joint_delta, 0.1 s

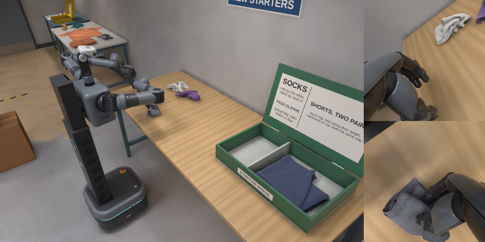R joints 78 33 -79 107 78 -98 -13, 465 -32 45, 16 -77 -62, -14 60 -79, 5, tips 18 39 122, 25 61 124, 6 61 124, -13 57 121. L joints 74 118 -77 139 73 -51 56, 495 343 183, 0 0 -100, -100 -8 0, 47, tips 16 -15 124, 26 -78 125, 6 -78 124, -15 -78 121. Torso joints 569. Base. Camera -363 -1563 1076, 48 67 -56, 79 -61 -6

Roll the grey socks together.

R481522523516503535487495t500506498i500494499m500498500r500504500 L500500500500500501500501t500500500i500500500m500500500r500500500 B500500500
